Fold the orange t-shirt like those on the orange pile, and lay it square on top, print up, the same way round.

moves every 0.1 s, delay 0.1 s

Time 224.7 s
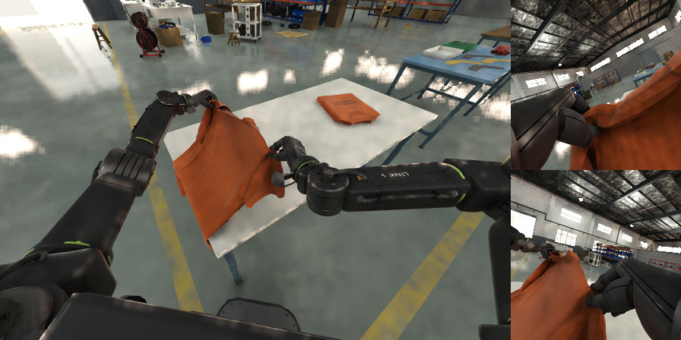C548 R513580337452570553516447583000t513537605i519546607m504545606r490538602l477540592e605551283 L461588417556575536469558425000t511458601i517452605m502451606r490459603l477457592e429572311 E509548

E586500
E603500
E600500
E575500
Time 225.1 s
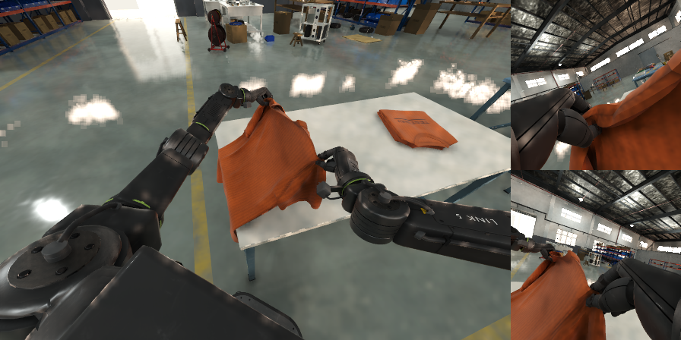C548 R549580326473570566543447573000t513537605i519546607m504545606r490538602l477540592e617551245 L527588420564575515445558440000t511458601i517452605m502451606r490459603l477457592e461572331 E528548

hold
hold
hold
hold
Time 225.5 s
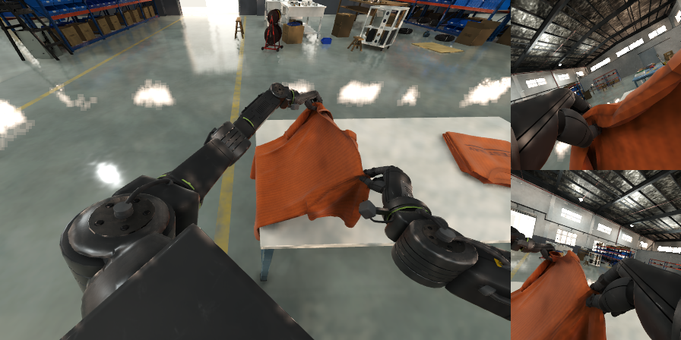C548 R568580315487570570557447563000t513537605i519546607m504545606r490538602l477540592e618551222 L565588411566575501435558452000t511458601i517452605m502451606r490459603l477457592e482572337 E540548

hold
hold
hold
hold
hold
